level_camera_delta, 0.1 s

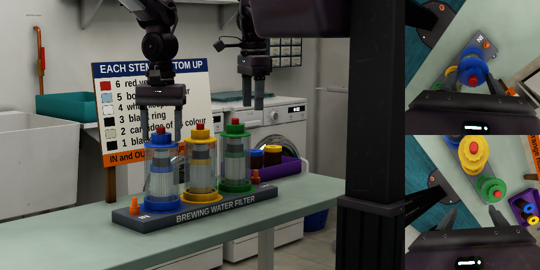R 125 172 1525, 0 100 0, -26 0 96, 76. L -97 235 1419, 0 100 0, -99 0 16, 66. Base. Camera 1218, 0 16 99, 100 0 0

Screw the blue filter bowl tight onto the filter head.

R500500500500500500500 L499501500500449501500 B500500500
